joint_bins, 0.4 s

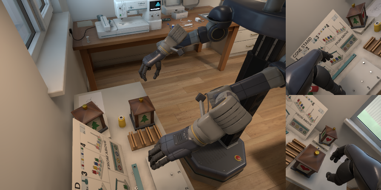R joints 34 67 -58 110 33 -104 53, 523 -152 245, 12 -1 -99, 99 -12 12, 36, tips 15 21 124, 24 72 125, 6 73 126, -10 40 66, -21 39 59. L joints -11 72 43 66 -17 -98 -48, 652 241 231, 0 0 -100, -92 40 0, 96, tips 15 12 123, 21 -106 124, 4 -106 125, -12 -107 122, -28 -104 102. Torso joints 521. Camera 834 446 728, -31 -68 -67, -90 43 -2

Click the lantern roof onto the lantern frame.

137 126 133 144 133 118 126 98 128 128 128 128 128 128 128 128 128 128 128 128 128 128 128 128 128 128 128 128 128 128 255 128 128 128 128 128 128 128 128 128 128 128 128 128 128 128 128
